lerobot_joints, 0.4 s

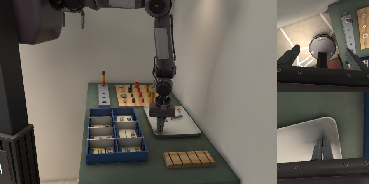R joints 13 93 -82 90 -20 3 74, 174 -568 16, 0 0 -100, -26 97 0, 3. L joints 122 12 -114 85 -76 32 161, 510 35 396, 0 0 -100, 0 -100 0, 110. Torso joints 918. Base. Camera -765 -666 571, 90 20 -37, 24 -97 6
{"right_j1.pos": 12.6, "right_j2.pos": 93.4, "right_j3.pos": -82.4, "right_j4.pos": 90.2, "right_j5.pos": -20.2, "right_j6.pos": 3.0, "right_j7.pos": 74.4, "right_grip.pos": 2, "left_j1.pos": 121.8, "left_j2.pos": 11.7, "left_j3.pos": -114.3, "left_j4.pos": 85.3, "left_j5.pos": -75.7, "left_j6.pos": 32.3, "left_j7.pos": 161.0, "left_grip.pos": 100, "t1.pos": 918.0, "forward.pos": 0.0, "left.pos": 0.0, "turn_left.pos": 0.0}

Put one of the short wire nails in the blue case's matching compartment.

{"right_j1.pos": 12.8, "right_j2.pos": 96.4, "right_j3.pos": -82.0, "right_j4.pos": 93.3, "right_j5.pos": -20.7, "right_j6.pos": 3.1, "right_j7.pos": 74.8, "right_grip.pos": 0, "left_j1.pos": 121.9, "left_j2.pos": 11.8, "left_j3.pos": -114.3, "left_j4.pos": 85.4, "left_j5.pos": -75.7, "left_j6.pos": 32.3, "left_j7.pos": 161.0, "left_grip.pos": 100, "t1.pos": 918.0, "forward.pos": 0.0, "left.pos": 0.1, "turn_left.pos": 0.0}
